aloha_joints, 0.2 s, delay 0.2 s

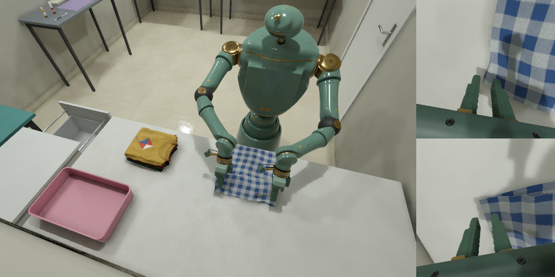R joints 88 16 -87 60 79 -73 -20, 713 -118 49, 48 3 -88, -88 -1 -48, 19. L joints 75 15 -62 64 66 -89 -21, 702 122 49, 47 -1 -88, -88 0 -47, 19. Torso joints 262. Base. Camera 1157 0 964, -59 -22 -78, -31 95 -3
[1.307, 0.258, -1.083, 1.123, 1.149, -1.554, -0.366, 0.17, 1.534, 0.287, -1.520, 1.054, 1.379, -1.281, -0.346, 0.17, 0.262, 0.000, 0.000, 0.000]

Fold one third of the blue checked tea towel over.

[1.170, 0.463, -1.096, 1.643, 1.061, -1.666, -0.086, 0.25, 1.507, 0.538, -1.561, 1.625, 1.171, -1.361, 0.030, 0.25, 0.262, 0.000, 0.000, 0.000]
